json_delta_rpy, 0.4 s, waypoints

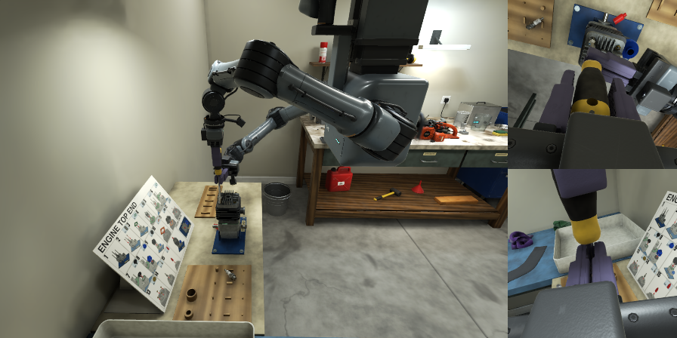R 490 24 306, 18 98 0, 98 -18 0, 6. L 491 24 387, 0 0 -100, 7 -100 0, 39. Base. Camera 354 832 772, 1 -89 -46, -100 -1 0

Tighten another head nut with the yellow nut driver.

{"right": {"position": {"x": -0.1, "y": 0.0, "z": 0.1}, "rotation": {"roll": 0.0, "pitch": 0.1, "yaw": 0.0}}, "left": {"position": {"x": -0.2, "y": -0.1, "z": 0.0}, "rotation": {"roll": 0.0, "pitch": 0.1, "yaw": 0.0}, "grip": 0.31}, "base": {"forward": 0.2, "left": 0.0, "turn_left": 0.0}}
